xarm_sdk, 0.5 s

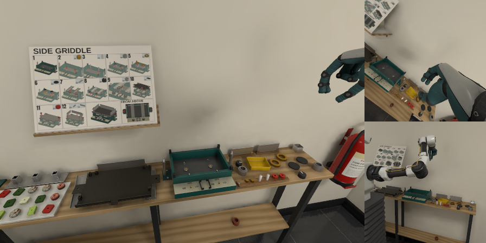R 381 -487 546, 24 5 -97, 97 8 24, 25, tips 15 27 124, 24 67 125, 6 66 125, -10 40 66, -21 39 60. Base. Head -13 28. Camera 85 -27 681, 85 -20 -48, -23 -97 0
arm.set_servo_cartesian([381.3, -487.4, 546.4, 166.1, -1.5, 95.3])
arm.set_gripper_position(219)
arm.move_thumb(15.0, 26.9, 124.2)
arm.move_index(23.6, 67.0, 125.2)
arm.move_middle(6.0, 66.4, 125.1)
arm.move_ring(-9.7, 40.3, 66.2)
arm.move_little(-21.4, 39.4, 59.8)
base.move(0.0, 0.0, 0.0)
head.move(-13.1, 28.2)

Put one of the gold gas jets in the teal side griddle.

arm.set_servo_cartesian([467.2, -561.5, 461.9, 161.3, -2.0, 94.8])
arm.set_gripper_position(223)
arm.move_thumb(15.1, 26.7, 124.3)
arm.move_index(23.7, 67.3, 125.5)
arm.move_middle(6.0, 66.6, 125.2)
arm.move_ring(-9.7, 40.3, 66.5)
arm.move_little(-21.1, 39.6, 60.0)
